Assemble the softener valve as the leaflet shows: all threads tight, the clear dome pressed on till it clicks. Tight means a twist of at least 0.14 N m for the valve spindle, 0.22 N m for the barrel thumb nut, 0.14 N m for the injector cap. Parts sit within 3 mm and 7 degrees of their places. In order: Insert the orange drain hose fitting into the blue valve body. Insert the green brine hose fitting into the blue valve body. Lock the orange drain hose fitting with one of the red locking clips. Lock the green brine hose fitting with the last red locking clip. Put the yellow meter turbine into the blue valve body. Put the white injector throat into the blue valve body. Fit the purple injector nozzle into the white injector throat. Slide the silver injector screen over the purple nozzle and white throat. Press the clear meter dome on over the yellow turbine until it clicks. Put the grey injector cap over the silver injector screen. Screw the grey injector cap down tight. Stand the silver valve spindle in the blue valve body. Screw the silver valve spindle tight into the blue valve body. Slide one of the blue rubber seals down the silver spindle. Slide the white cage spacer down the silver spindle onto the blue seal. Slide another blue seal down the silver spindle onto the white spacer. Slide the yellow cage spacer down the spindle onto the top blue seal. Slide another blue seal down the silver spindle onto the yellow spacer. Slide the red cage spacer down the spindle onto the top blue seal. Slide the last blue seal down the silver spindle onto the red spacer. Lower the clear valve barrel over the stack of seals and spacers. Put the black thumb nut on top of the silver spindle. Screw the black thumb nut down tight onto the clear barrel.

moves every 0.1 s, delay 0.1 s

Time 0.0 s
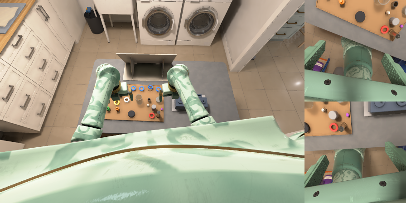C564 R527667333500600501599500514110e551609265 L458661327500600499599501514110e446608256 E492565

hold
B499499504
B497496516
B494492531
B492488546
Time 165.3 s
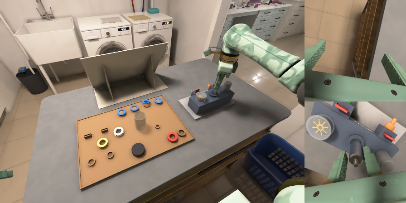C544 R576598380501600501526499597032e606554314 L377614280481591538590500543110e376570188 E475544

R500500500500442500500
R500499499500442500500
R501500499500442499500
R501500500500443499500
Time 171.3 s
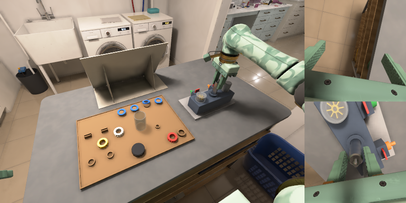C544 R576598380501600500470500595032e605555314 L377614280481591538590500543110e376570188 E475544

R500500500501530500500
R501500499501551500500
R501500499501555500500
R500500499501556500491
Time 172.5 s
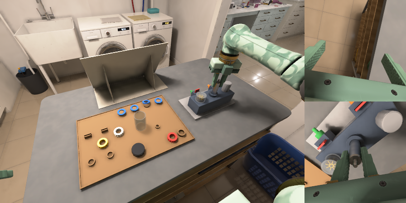C544 R576599380501600500599499487023e606551314 L376614280481591538590500543110e376570188 E475544

R501500500501555499500
R501500500501555499500
R501500500501555499500
R501500500501555499500
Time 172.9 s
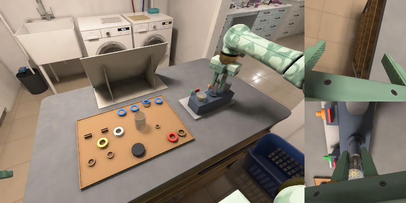C544 R576599380501600500559500420023e606549314 L377614281481591538590500543110e376570188 E475544

R501500500501551499500
R501500500501532499500
R501500500501512500500
hold
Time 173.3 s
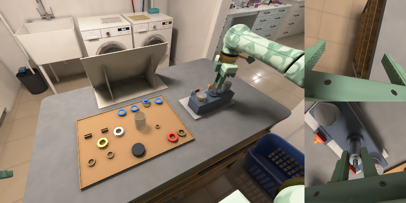C544 R577599380501600500505500400023e607548314 L377614280481591538590500543110e377570188 E475544

hold
R500500500500478499514
R500500500500456499509
R500500500500446500500
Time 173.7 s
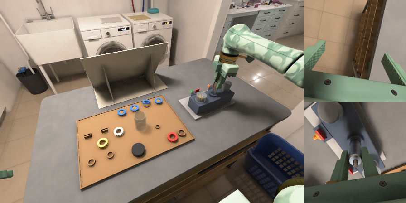C544 R577599380502600500525500403037e607548314 L377614280481591538590500543110e376570188 E475544

R500499500500445500500
R500499500500445500500
R499499500500445500500
R499500499499445500500
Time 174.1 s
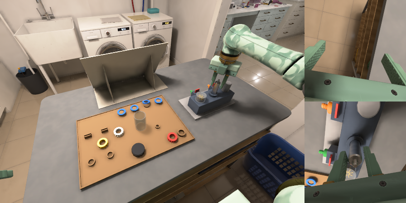C544 R577599380501600501587499450032e607550314 L377614280481591538590500543110e376570188 E475544

R500500499499445499500
R500500499499445499500
R500499499500445500500
R500499499499446500500
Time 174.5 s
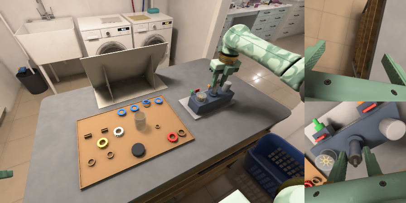C544 R576599380502600501596498528032e606551314 L376614280481591538590500543110e376570188 E475544

R500499499499446500500
R500500500499445500500
R500500500500445500500
R500500499500445500500
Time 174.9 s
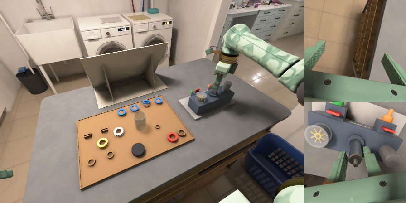C544 R576599380501600500547499588032e606553314 L377614280481591538590500543110e376570188 E475544

R500499499500445500500
R501500499499446499500
R501500500500453499483
R500500500500489500500
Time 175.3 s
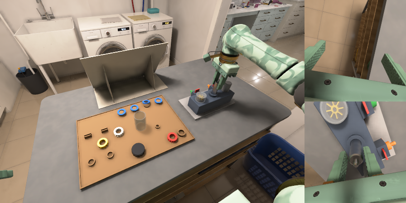C544 R576599380502600500471500596032e605555314 L376614280481591538590500543110e376570188 E475544

R500499500500529500500
R500499499501551500500
R500499499501555500500
R500499499501555500491
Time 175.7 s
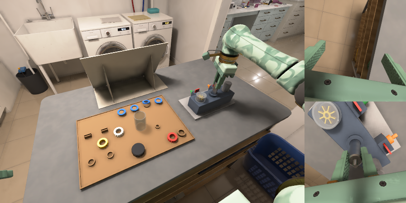C544 R576599380502600501510499599023e605555314 L377614280481591538590500543110e376570188 E475544

R500499499501555500500
R500499499501555500500
R500499500501555500500
R500499500502554500500
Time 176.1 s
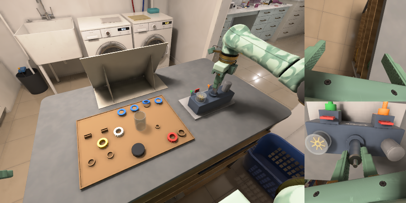C544 R576599380501600500578499562023e606553314 L376614280481591538590500543110e376570188 E475544

R500499500502554500500
R501499500502555500500
R501499500501553499500
R501499500501544499500
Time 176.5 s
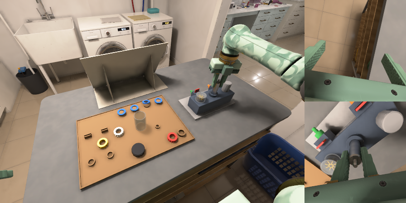C544 R576599380501600500599499488023e606551314 L377614280481591538590500543110e376570188 E475544

R501499500501534499500
R501499500501529499500
R501499500501529499500
R501499500501529499500
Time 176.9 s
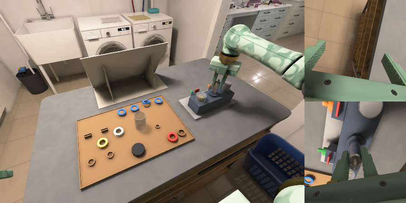C544 R576599380501600500581499441023e606550314 L377614280481591538590500543110e376570188 E475544

R501499500501529499500
R501499500501529499500
R501499500501527499500
R501499500501517499500
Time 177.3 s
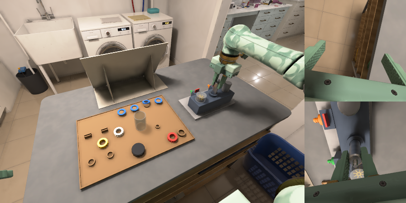C544 R576599380501600500550500414023e607549314 L377614280481591538590500543110e376570188 E475544

hold
R501499500500502500500
hold
hold
R500499500500501500517
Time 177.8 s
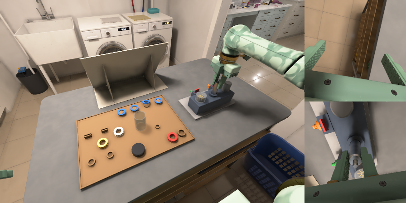C544 R577599380501600501542500409023e607549314 L377614280481591538590500543110e377570188 E475544

hold
R500500500500501500500
hold
R500498499
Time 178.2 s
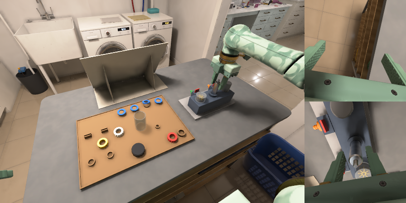C544 R577599380501600501541500409040e607549314 L376614280481591538590500543110e376570188 E475544

R500489499
R498479499500499500500
R491469500500493500500
R481466500500484500515
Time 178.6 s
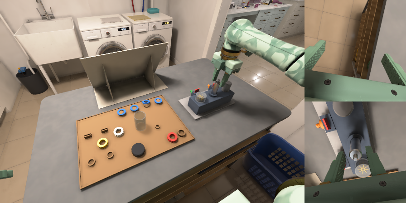C544 R576593380501600501542500409040e607547314 L376614280481591538590500543110e376570188 E475544

R469482501499473500500
R458503502499463500500
R453515502499459500500
R451518502500458500500
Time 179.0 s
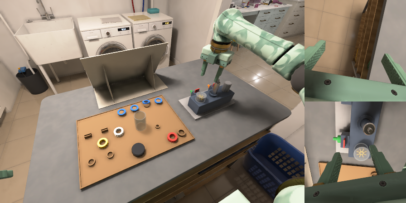C544 R562588381501600501576499435055e600547319 L377614280481591538590500543110e376570188 E475544

R452518502500458500500
R452518502500458500500
R453518501500458500500
R452518501500458501500
